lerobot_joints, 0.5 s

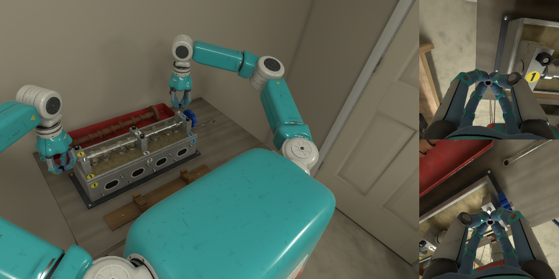R joints 104 57 -77 83 108 -98 -144, 521 -226 191, 0 0 -100, -97 -24 0, 9, tips 0 -9 123, 12 0 123, 0 13 123, -11 0 123. L joints 103 60 -80 96 -72 91 17, 485 212 151, 0 0 -100, 76 -65 0, 10, tips 0 9 123, 11 0 123, 0 -14 123, -12 0 123. Torso joints 337. Base. Camera -132 300 732, 52 -57 -64, -66 -74 12
{"right_j1.pos": 104.2, "right_j2.pos": 56.7, "right_j3.pos": -76.5, "right_j4.pos": 82.7, "right_j5.pos": 107.7, "right_j6.pos": -98.0, "right_j7.pos": -144.3, "right_grip.pos": 7, "right_thumb_x.pos": 0.0, "right_thumb_y.pos": -9.1, "right_thumb_z.pos": 123.3, "right_index_x.pos": 12.1, "right_index_y.pos": 0.0, "right_index_z.pos": 122.6, "right_middle_x.pos": 0.0, "right_middle_y.pos": 13.5, "right_middle_z.pos": 122.9, "right_ring_x.pos": -11.2, "right_ring_y.pos": 0.0, "right_ring_z.pos": 122.9, "left_j1.pos": 103.3, "left_j2.pos": 60.0, "left_j3.pos": -80.4, "left_j4.pos": 96.1, "left_j5.pos": -72.2, "left_j6.pos": 90.6, "left_j7.pos": 17.0, "left_grip.pos": 8, "left_thumb_x.pos": 0.0, "left_thumb_y.pos": 9.3, "left_thumb_z.pos": 122.7, "left_index_x.pos": 10.9, "left_index_y.pos": 0.0, "left_index_z.pos": 123.0, "left_middle_x.pos": 0.0, "left_middle_y.pos": -13.7, "left_middle_z.pos": 122.8, "left_ring_x.pos": -12.4, "left_ring_y.pos": 0.0, "left_ring_z.pos": 122.7, "t1.pos": 337.1, "forward.pos": 0.0, "left.pos": 0.0, "turn_left.pos": 0.0}

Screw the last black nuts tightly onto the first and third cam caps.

{"right_j1.pos": 104.2, "right_j2.pos": 56.7, "right_j3.pos": -76.5, "right_j4.pos": 82.7, "right_j5.pos": 107.7, "right_j6.pos": -98.0, "right_j7.pos": -144.3, "right_grip.pos": 0, "right_thumb_x.pos": 0.0, "right_thumb_y.pos": -6.0, "right_thumb_z.pos": 121.8, "right_index_x.pos": 5.0, "right_index_y.pos": 2.0, "right_index_z.pos": 119.6, "right_middle_x.pos": 0.0, "right_middle_y.pos": 5.1, "right_middle_z.pos": 119.3, "right_ring_x.pos": -5.1, "right_ring_y.pos": 2.0, "right_ring_z.pos": 119.9, "left_j1.pos": 109.1, "left_j2.pos": 57.6, "left_j3.pos": -83.0, "left_j4.pos": 93.5, "left_j5.pos": -67.9, "left_j6.pos": 91.5, "left_j7.pos": 63.1, "left_grip.pos": 0, "left_thumb_x.pos": 0.0, "left_thumb_y.pos": 6.6, "left_thumb_z.pos": 121.2, "left_index_x.pos": 4.6, "left_index_y.pos": 0.0, "left_index_z.pos": 119.9, "left_middle_x.pos": 0.0, "left_middle_y.pos": -7.7, "left_middle_z.pos": 119.9, "left_ring_x.pos": -6.2, "left_ring_y.pos": 0.0, "left_ring_z.pos": 119.6, "t1.pos": 337.4, "forward.pos": 0.0, "left.pos": 0.0, "turn_left.pos": 0.0}
